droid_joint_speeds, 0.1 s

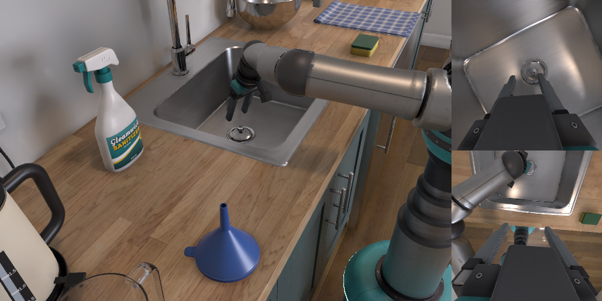R joints 152 11 -121 74 -30 98 -130, 350 -21 458, 0 -1 -100, 0 -100 1, 80. L joints 96 13 -115 67 92 -53 36, 569 5 99, 33 -13 -93, -36 -93 1, 48. Torso joints 171. Camera 65 891 776, 41 -66 -63, -87 -49 -5

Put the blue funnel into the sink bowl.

[0.00, 0.00, 0.00, -0.01, 0.00, 0.01, 0.00, 0.00, 0.49, 0.58, -0.04, 0.70, 0.10, -0.19, 0.11, 0.40, -0.003]
